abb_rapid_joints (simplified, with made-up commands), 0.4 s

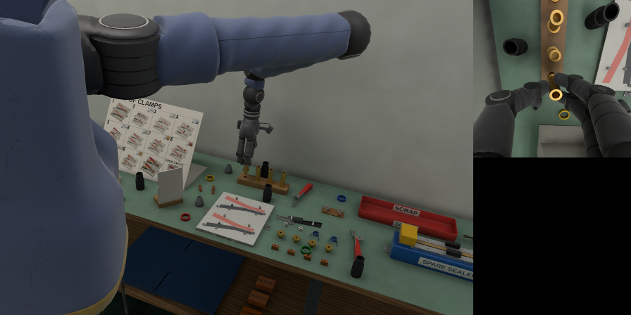R joints 97 71 -123 99 -65 0 -32, 626 -606 100, -5 3 -100, -86 51 6, 4, tips 0 -15 176, 15 11 178, -15 12 178. Torso joints 848. Base. Camera -673 -316 863, 85 -16 -49, -16 -99 6
MoveAbsJ [96.6,70.6,-123.2,98.8,-64.7,0.4,-32.0], v10, fine, tool0;
g_MoveTo 3.7;
Set_thumb [0.0,-14.7,175.9];
Set_index [15.2,10.9,177.5];
Set_middle [-15.2,12.1,178.0];
Set_torso [848.5];
Set_base [0.0,0.0,0.0];

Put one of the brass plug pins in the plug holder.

MoveAbsJ [100.8,72.8,-120.8,104.1,-70.8,0.5,-29.0], v200, fine, tool0;
g_MoveTo 0.0;
Set_thumb [0.0,-4.6,171.9];
Set_index [15.2,3.6,174.8];
Set_middle [-15.2,4.4,174.9];
Set_torso [854.8];
Set_base [-0.1,0.0,0.0];
